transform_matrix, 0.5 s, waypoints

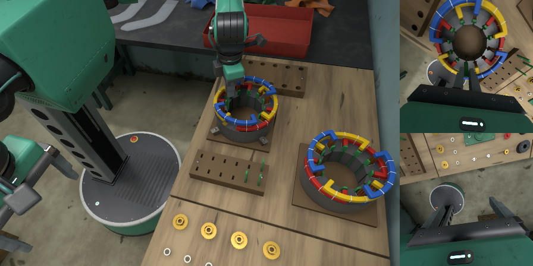R 372 -397 361, 0 0 -100, 0 -100 0, 110. L 537 99 174, 0 0 -100, 51 -86 0, 12. Base. Camera 679 -437 729, -26 53 -81, 94 32 -9
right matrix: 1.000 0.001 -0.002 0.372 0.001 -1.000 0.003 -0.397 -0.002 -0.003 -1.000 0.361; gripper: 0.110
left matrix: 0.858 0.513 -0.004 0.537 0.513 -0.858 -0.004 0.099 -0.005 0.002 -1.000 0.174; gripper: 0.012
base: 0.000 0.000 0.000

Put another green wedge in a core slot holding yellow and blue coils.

right matrix: 1.000 0.001 -0.001 0.372 0.001 -1.000 0.002 -0.397 -0.001 -0.002 -1.000 0.361
left matrix: 0.858 0.513 -0.004 0.531 0.513 -0.858 -0.005 0.095 -0.006 0.002 -1.000 0.168; gripper: 0.007
